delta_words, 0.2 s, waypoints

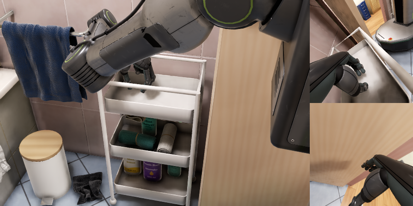R 866 576 665, 0 100 0, 28 0 96, 114, tips 18 -13 147, 25 124 148, 5 125 149, -15 125 145, -33 123 122. L -65 679 990, -2 100 1, -99 -2 17, 30, tips 18 -32 148, 28 -80 149, 8 -80 150, -12 -48 79, -26 -47 71. Camera 1254, 0 61 80, 100 0 0

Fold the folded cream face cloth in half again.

R right 0 tipaway 0 L left 15 up 5 near 42 tipnear 1 ccw 1 tipright 1 close 1t500500500i500500500m500500500r500500500l500500499
